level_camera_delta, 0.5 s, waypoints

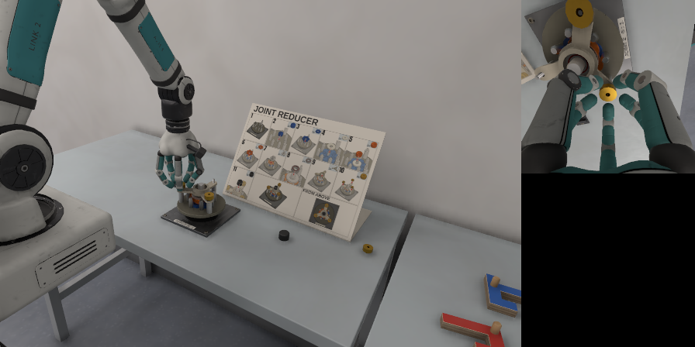R -193 463 884, 0 100 0, -99 0 17, 33, tips 0 -25 147, 24 -8 147, 14 20 147, -14 20 146, -23 -7 146. Base. Camera 565, 2 43 90, 100 -5 0

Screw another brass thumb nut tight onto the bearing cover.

R500504500500390499494t500504500i496502500m497496500r502496501l503501501 B500500500
